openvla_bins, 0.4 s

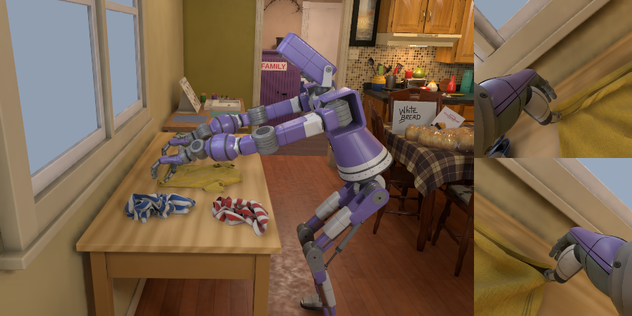R -340 3 1977, -43 86 26, -90 -39 -18, 31, tips 15 24 124, 21 70 126, 4 70 125, -13 71 121. L -333 84 1719, -43 86 27, 90 42 10, 32, tips 15 -23 124, 21 -70 125, 4 -70 125, -13 -70 122. Base. Camera 1450, 2 -95 -30

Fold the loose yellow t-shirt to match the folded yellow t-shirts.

152 92 125 131 114 91 124 128 125 128 128 130 128 128 131 128 128 130 128 151 96 110 128 160 106 124 128 131 128 128 125 128 128 125 128 128 125 128 128 128 128
